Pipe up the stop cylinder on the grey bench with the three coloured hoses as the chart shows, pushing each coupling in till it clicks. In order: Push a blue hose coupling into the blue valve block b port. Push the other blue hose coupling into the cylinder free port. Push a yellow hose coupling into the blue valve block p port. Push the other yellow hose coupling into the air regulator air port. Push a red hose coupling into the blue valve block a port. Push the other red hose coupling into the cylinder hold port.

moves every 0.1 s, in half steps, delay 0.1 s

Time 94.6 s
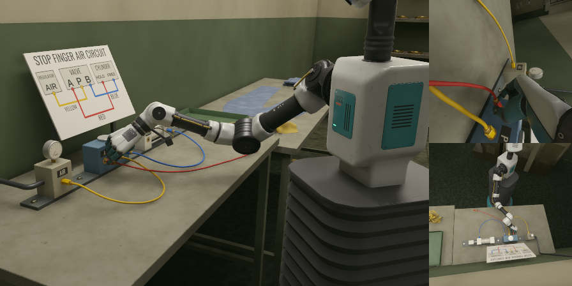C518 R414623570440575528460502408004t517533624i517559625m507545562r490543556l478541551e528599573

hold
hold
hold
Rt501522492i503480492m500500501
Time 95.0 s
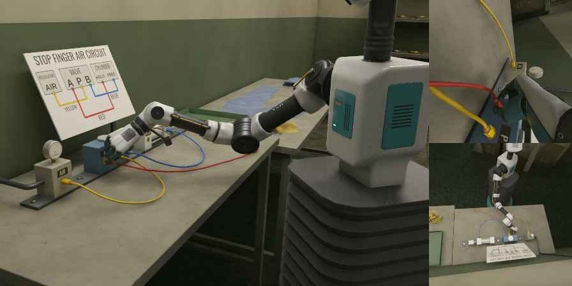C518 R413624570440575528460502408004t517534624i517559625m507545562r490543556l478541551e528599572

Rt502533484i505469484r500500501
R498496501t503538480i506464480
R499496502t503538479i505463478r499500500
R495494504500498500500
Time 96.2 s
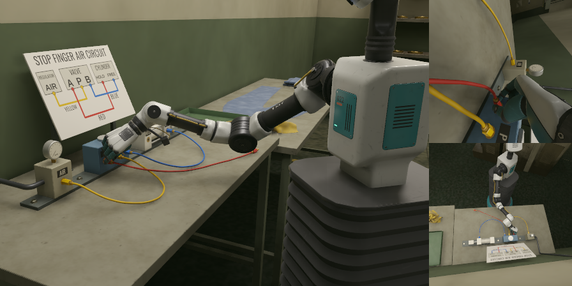C518 R411623571440575529459502409002t519535624i517559625m507545562r489543556l478541551e525597570

R483496513500500500500
hold
hold
hold
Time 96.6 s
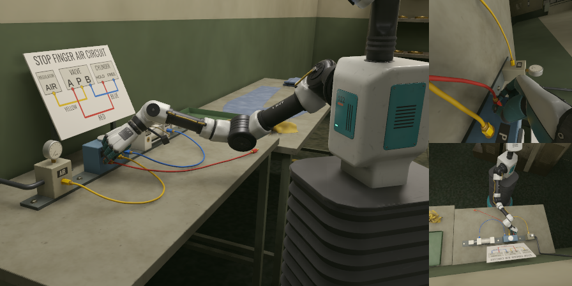C518 R411623571441576527460502408002t520535624i517559625m507545562r489543556l478541551e524596570

R495496505
R504496499
R505496496502502501500
R505496496
hold
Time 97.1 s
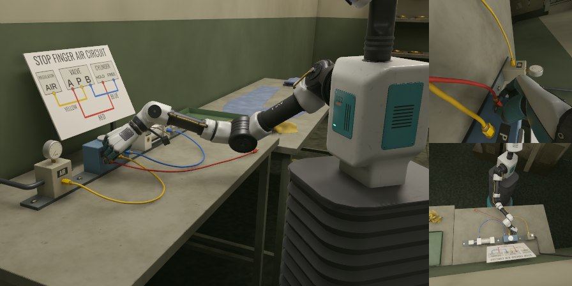C518 R412624571440575528460502408002t518535624i517559625m507545562r489543556l478541551e526598571

R502494499t502529487i505470486
Rt501510497i502489497
Rt500499500i500501500
Rt500497500i500503500
Rt500496499i500505499
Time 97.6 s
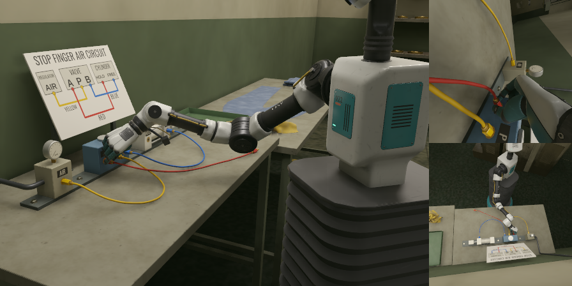C518 R412623571440575528460502408004t518533624i517560626m507545562r489543556l478541551e526598571

Rt498494500i499506500m500499505r500498503l500499501
Ri499506500m500498507r500499503l501498505
Rt498497501i499502501m499499508r500498507l500499504
R503494497t498498500i499501500m499500506
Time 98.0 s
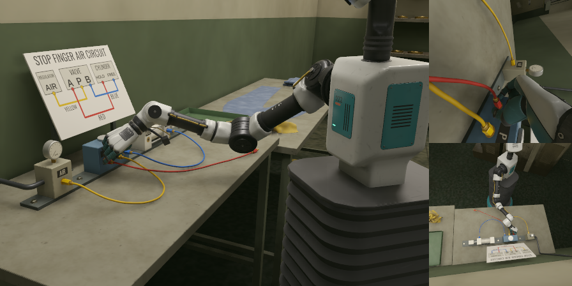C518 R412623571440575529460503409013t517528624i516567625m507544566r490542559l478540553e526598571

R509480495t499499500m499500505r500500504l500500502
R516462491t499499500m500500502r500500502
R530450488m500500502r500500502l501500502
R539452483l501500502
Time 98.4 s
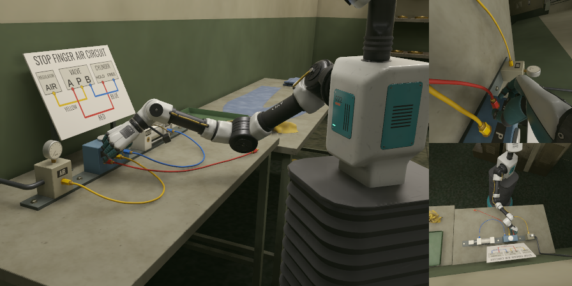C518 R413620570440575528460503409015t515526624i515568625m506543573r490541564l478540557e527598572

R539462483
R530474488
R516486491l500500501
R507492494
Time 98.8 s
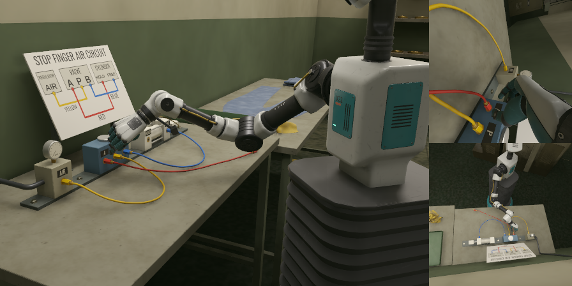C518 R420613568440575529459503409015t515526624i515568625m506543574r490541566l479540558e531599578

R503496497
Rl501499501
hold
Rr500500501
hold
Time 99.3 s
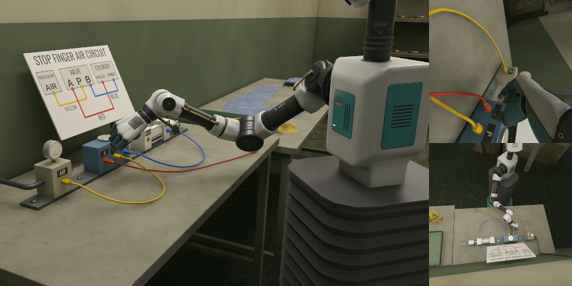C518 R420612567440575528460503409015t515526624i515568625m506543574r490541566l479539560e532599578

B499498498
B496493492
B491487483
B486480474
B481474467
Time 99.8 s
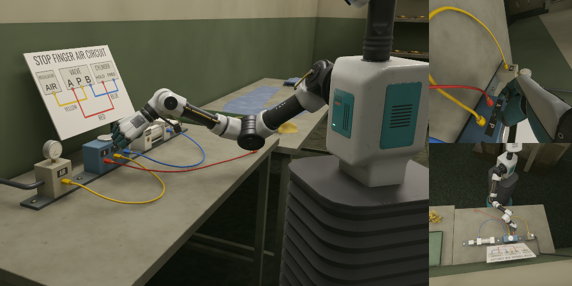C518 R422612573441575530457503410015t515526624i515568625m506543574r490541566l479539560e535599583

B478469462
B476467459
B475465456
B476467457
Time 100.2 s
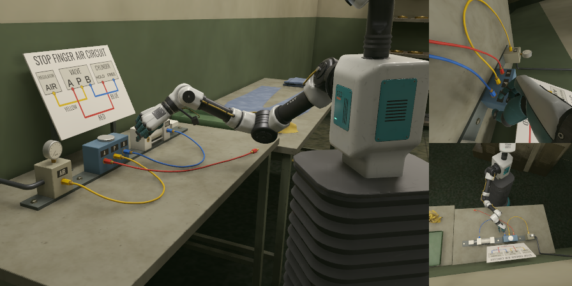C518 R438612607445575536448503415015t515526624i515568625m506543574r490541566l479539560e550598603

R502494495 B478469460
B481472465
B485477472
B489484480
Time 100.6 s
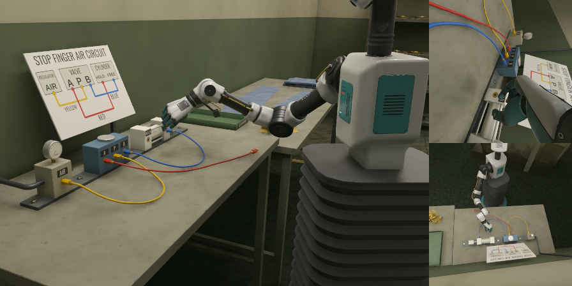C518 R457612640449575542439502421015t515526624i515568625m506543574r490541566l479539560e568599623

B494491489
hold
hold
hold
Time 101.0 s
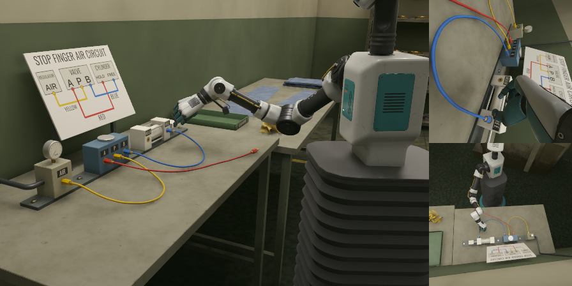C518 R465612650451575544436502424015t515526624i515568625m506543574r490541566l479539560e575599629

hold
hold
hold
hold
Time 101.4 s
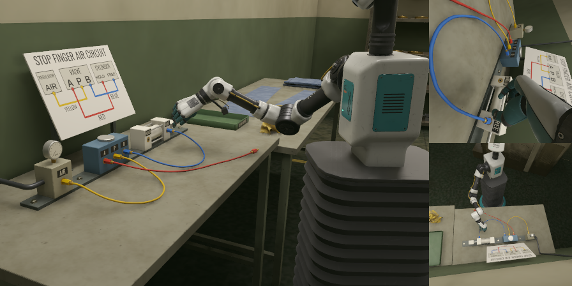C518 R464612650451575544436503424015t515526624i515568625m506543574r490541566l479539560e574599629

hold
hold
R517498494500510500500
R535500492503520501500
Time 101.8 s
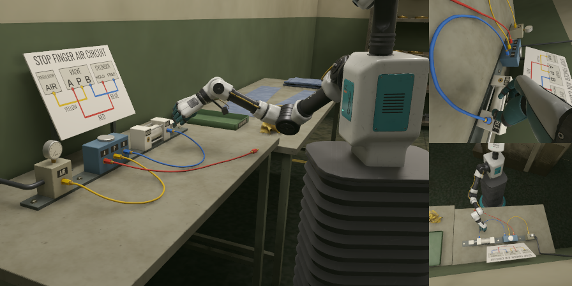C518 R464612650451575544436503424015t515526624i515568625m506543574r490541566l479539560e574599629

R552504489504530500500
R559504485503534501500
R564506481503538501500
R567506482506540501500
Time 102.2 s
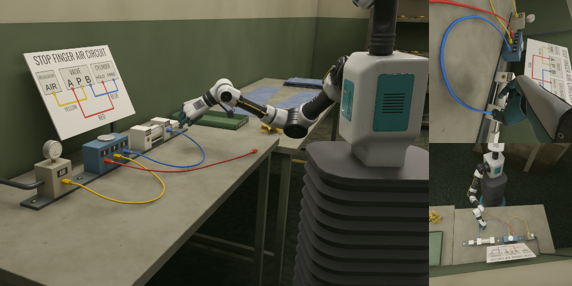C518 R473613648460574553423504437015t515526624i515568625m506543574r490541566l479539560e583603630

R566506485506540501500
R566508485504540500500
R564508486504540500500
R564508486504540500500
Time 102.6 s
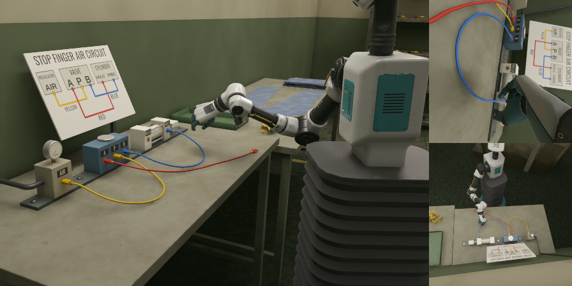C518 R487615646475572564408504460015t515526624i515568625m506543574r490541566l479539560e593609626

R564506486504540500500
R564506486503540498500
R564508486503540498500
R564508486506540499500
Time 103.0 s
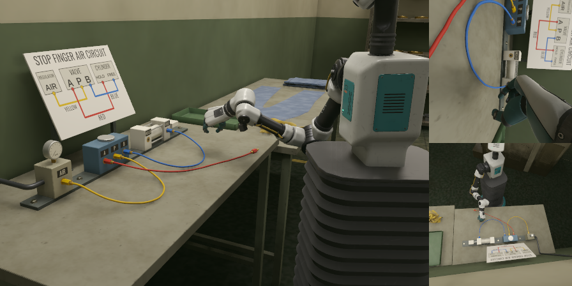C518 R501617644494571570401504487015t515526624i515568625m506543574r490541566l479539560e597617617

R564508486506542499500
R564508486504542500500
R563508487503540498500
R563508487503540498500
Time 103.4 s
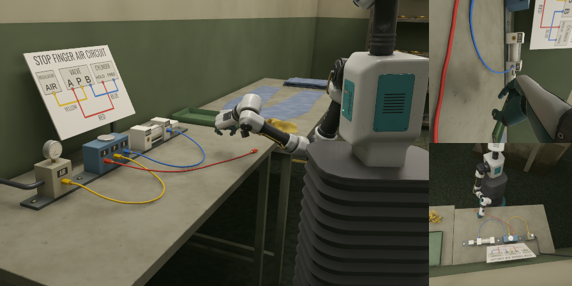C518 R515619642514569571401504516015t515526624i515568625m506543574r490541566l479539560e599623605

R564508489503540498500
R564510489505540497500
R561508488505538497500
R558506487504536500500
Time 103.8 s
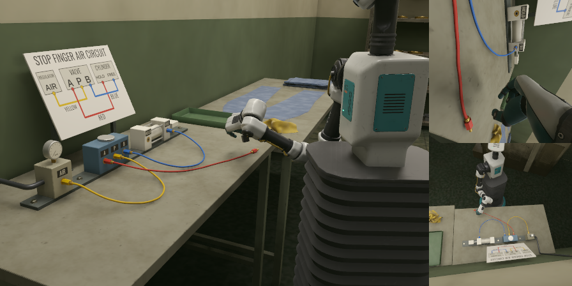C518 R529621640533567566409503542015t515526624i515568625m506543574r490541566l479539560e602626597

R546504490503530501500
R532504494502520499500
R517500497501512497500
R508498497
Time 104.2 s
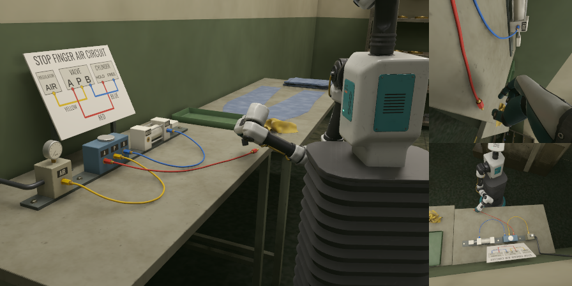C518 R539622638546566559420502560015t515526624i515568625m506543574r490541566l479539560e604627593

hold
R501498497
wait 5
R499498498
hold
hold
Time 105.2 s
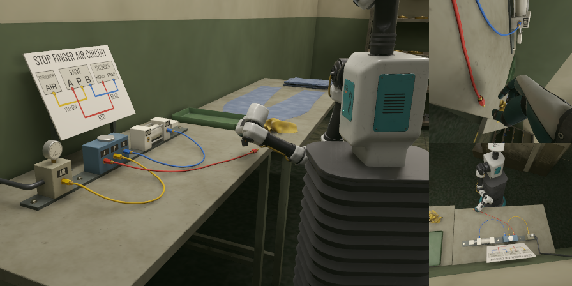C518 R540623638548565558421503562015t515526624i515568625m506543574r490541566l479539560e604627593

hold
R504518502501502502500
R508538509
R511552510
R509550506t500505500i500495500
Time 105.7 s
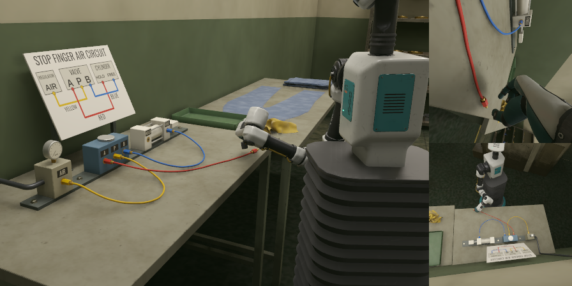C518 R540627639548566558422502563015t515526624i515568625m506543574r490541566l479539560e607627594

R506542501
R502530499i500495500
R499516498t500504500i501495500
Rt500504500i501495500
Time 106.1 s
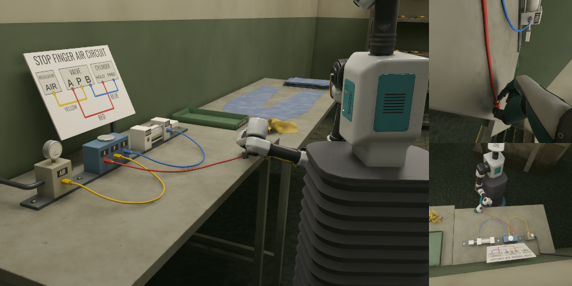C518 R541636640548565558422502562009t515530624i515563625m506543574r490541566l479539560e612627593

Rt500504500i501495500
Rt500501499i500497499
Rt501507498i502491497m500500499r500500498l500501499
Rt502515495i503485494m500500497r500500497l500500497
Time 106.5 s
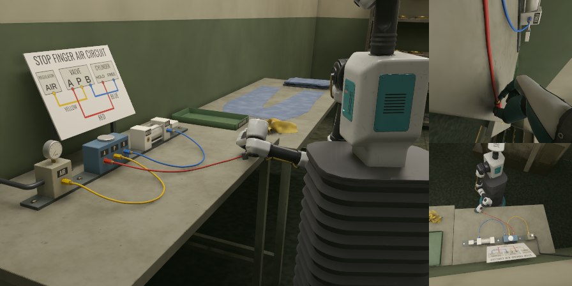C518 R541636640548565559422501563007t515531624i515562626m506544574r490541566l479539560e612627593

Rt502518494i504481493l501500497
Ri503481493m500500497r500500497l501500497
Rm500500497r500500497l501501497
R502490496m500500497
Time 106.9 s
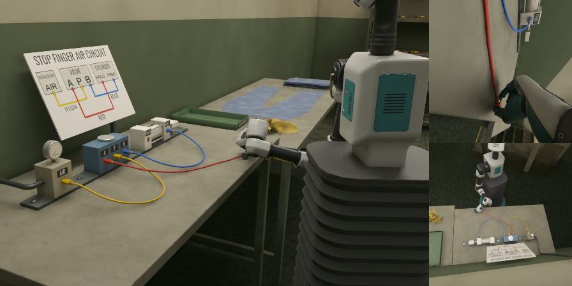C518 R541636640548565559422501562004t515534624i515561625m506544571r490540563l479539556e612627594

R502464496m500500497r500500497l500500498
R492436495500496500500m500500497l500500498
R476420491498486501500t499511497i502488496m500500497r500501497l500500498
R458430489497476499500t498506498i501493498m500500497r500501497l500501498
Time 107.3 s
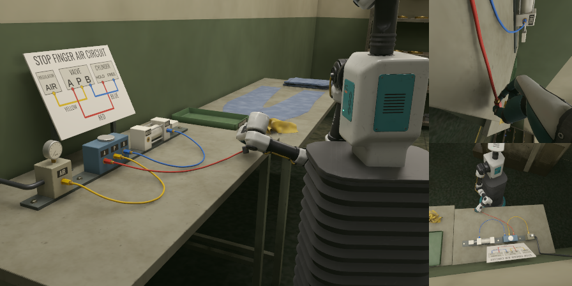C518 R540628640547566559421502561004t517534624i516560625m506544567r490540560l479540554e609627595

R445458487499466498500m500500497
R438482484499462498500t499507498r500501498l500501499
R437492485499460498500t500509498i501492498m500501498l500501499
R437492485498460501500t501511497i502490497r500501499
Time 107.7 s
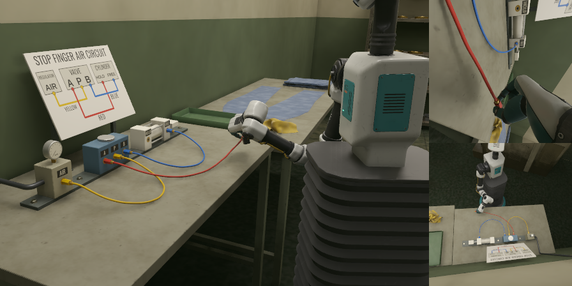C518 R528621637533566567409503541005t515532624i516560625m506544564r490542557l478541552e602626593

R437492485498460501500t501513496i502488496r500501499
R437492485498460501500t501514495i502486495
R437492485497460499500t501516494i502485494
R437492485497460499500t501517494i503483494
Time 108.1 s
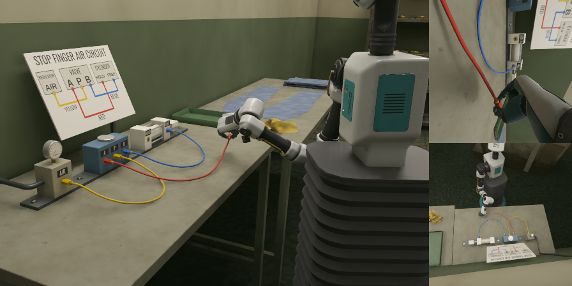C518 R515620635513567573401504514005t515533624i516560625m506545563r490543556l478541551e598626593

R437492485498458501500
R438492487498460501500
R439490489498460501500
R439490489497460499500
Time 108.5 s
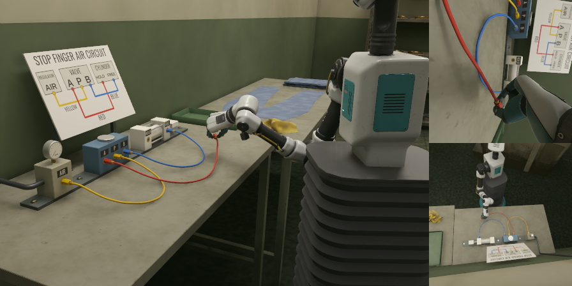C518 R501619633493568573401505485004t515533624i516559625m506545563r490543556l478541551e594624597

R439492489497460499500
R436492488496460500500
R437492490497460502500
R437490490498460501500
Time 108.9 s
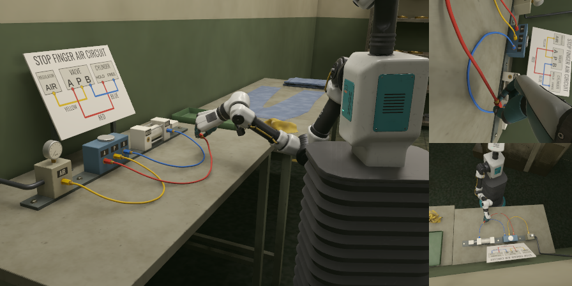C518 R487618630473569567409505459004t515533624i516559625m506545563r490543556l478541551e589621604

R439492489497460499500
R436490488497460499500
R437490490497460499500
R437490490498460501500
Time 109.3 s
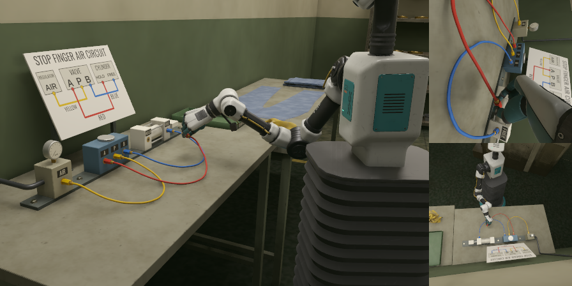C518 R473617628456570556424505435004t515533624i516559625m506545563r490543556l478541551e582616610

R437490490497460502500
R438490491496460500500
R439490493497460499500
R448492492499466498500
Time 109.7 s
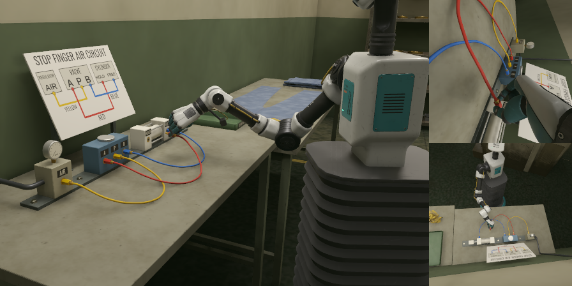C518 R459616626443571541445503417004t515533624i516559625m506545563r490543556l478541551e571609613

R462494493498476501500
R477494493498486501500
R491494496500492500500t501514495i502486495
Rt501509497i501492497
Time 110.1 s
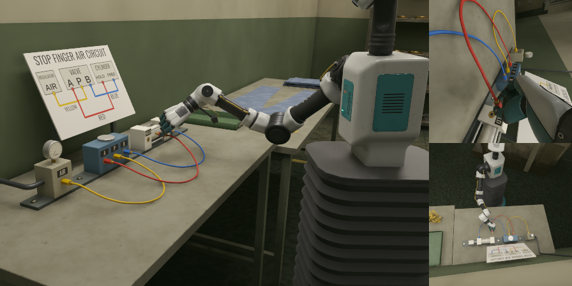C518 R451615625437571531458503409004t515533624i516559625m506545563r490543556l478541551e562603613

Rt501507498i501494498
hold
hold
hold
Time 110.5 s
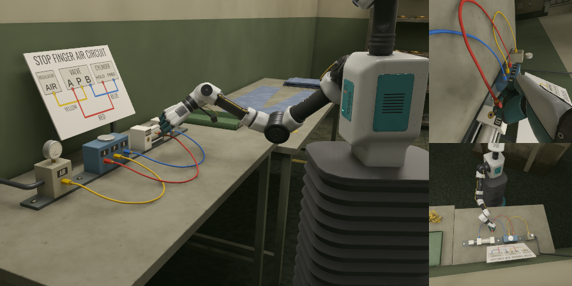C518 R451615625437572530459503409005t516533624i516560625m506545563r490543556l478541551e562602613

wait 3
R503496498
hold
hold
R503494498
hold
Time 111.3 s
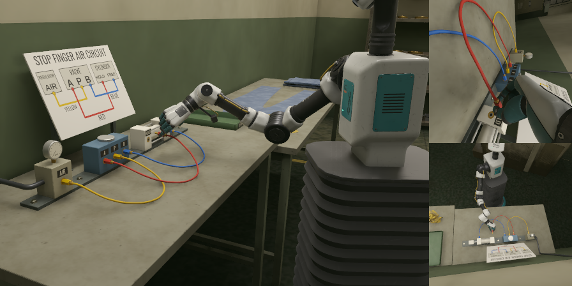C518 R451615625437572530459503409005t516533624i516560625m506545563r490543556l478541551e562602613

hold
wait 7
R493510504499500498500
R486526511498500497500
R480536517497500495500
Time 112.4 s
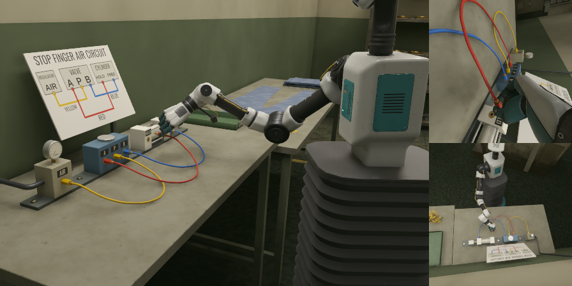C518 R450617626438572530459503409005t516533624i516560625m506545563r490543556l478541551e561602613

R480534517497500495500
R479522515
R481510512t500510497i501491497
R485500507t500511497i502489497
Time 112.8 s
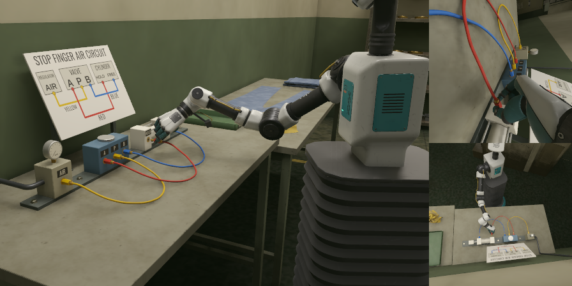C518 R446623629440575528460502409005t516533624i516560625m506545563r490543556l478541551e556599611

R490498504t499508498i501493498
R492496503
R492494503
R494496501t500508498
